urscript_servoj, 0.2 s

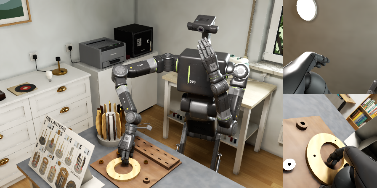R joints 86 46 -119 92 42 -39 77, 540 -258 875, 0 0 -100, 100 1 0, 58, tips 15 11 125, 23 84 126, 6 83 125, -10 40 66, -22 39 60. L joints 29 -2 -18 136 -61 25 -167, 222 38 1453, -58 -62 53, -65 -4 -76, 96, tips 15 12 123, 21 -106 124, 4 -106 125, -13 -107 122, -28 -104 102. Torso joints 381. Base. Camera 1669 295 1885, -83 -35 -44, -39 92 0
servoj([1.4989, 0.8080, -2.0849, 1.6001, 0.7257, -0.6837, 1.3504]) # right
rq_move(101) # right
set_thumb([0.015, 0.011, 0.125]) # right
set_index([0.023, 0.084, 0.126]) # right
set_middle([0.006, 0.083, 0.125]) # right
set_ring([-0.010, 0.040, 0.066]) # right
set_little([-0.022, 0.039, 0.060]) # right
servoj([0.4999, -0.0334, -0.3112, 2.3688, -1.0565, 0.4316, -2.9233]) # left
rq_move(0) # left
set_thumb([0.015, 0.012, 0.123]) # left
set_index([0.021, -0.106, 0.124]) # left
set_middle([0.004, -0.106, 0.125]) # left
set_ring([-0.013, -0.107, 0.122]) # left
set_little([-0.028, -0.104, 0.102]) # left
set_torso([0.381])
set_base([0.000, 0.000, 0.0000])

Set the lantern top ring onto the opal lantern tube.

servoj([1.4679, 0.7976, -2.0761, 1.5793, 0.6975, -0.6738, 1.3671]) # right
set_thumb([0.015, 0.010, 0.125]) # right
set_middle([0.006, 0.084, 0.125]) # right
set_ring([-0.011, 0.040, 0.066]) # right
servoj([0.4999, -0.0324, -0.3110, 2.3701, -1.0567, 0.4309, -2.9221]) # left
set_base([0.000, 0.000, 0.0001])
